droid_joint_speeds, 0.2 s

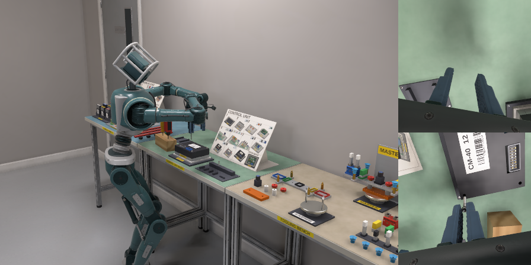R joints 87 11 -83 101 -92 96 -24, 382 27 144, 1 0 -100, -92 -40 -1, 8. L joints 94 44 -98 93 -88 83 -132, 501 216 104, 1 -1 -100, -1 -100 1, 35. Torso joints 406. Base. Camera -132 -2459 880, 21 94 -28, 98 -22 0

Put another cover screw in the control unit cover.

[-0.03, -0.01, -0.04, -0.03, -0.04, -0.04, -0.02, 1.00, 0.00, 0.00, 0.00, 0.00, 0.00, 0.00, 0.00, 0.68, 0.000, 0.000, 0.000, 0.00]
